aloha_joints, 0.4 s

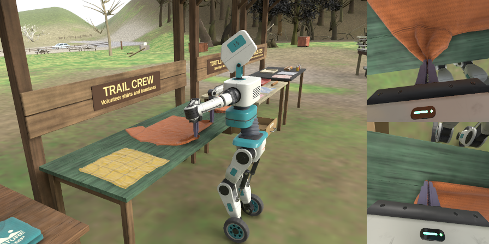R joints 82 54 -99 117 79 -79 65, 389 -223 837, -1 0 -100, 2 100 0, 3. L joints 69 65 -81 136 76 -89 69, 309 236 867, 0 0 -100, -2 -100 0, 4. Torso joints 364. Base. Camera -664 2060 1654, 48 -82 -31, -86 -50 -2
[1.198, 1.128, -1.422, 2.370, 1.328, -1.550, 1.212, 0.03, 1.433, 0.938, -1.721, 2.040, 1.383, -1.379, 1.142, 0.03, 0.364, 0.000, 0.000, 0.000]

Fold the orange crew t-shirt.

[1.132, 1.112, -1.463, 2.331, 1.236, -1.495, 1.199, 0.00, 1.406, 0.934, -1.732, 2.034, 1.350, -1.353, 1.148, 0.01, 0.364, 0.000, 0.000, 0.000]
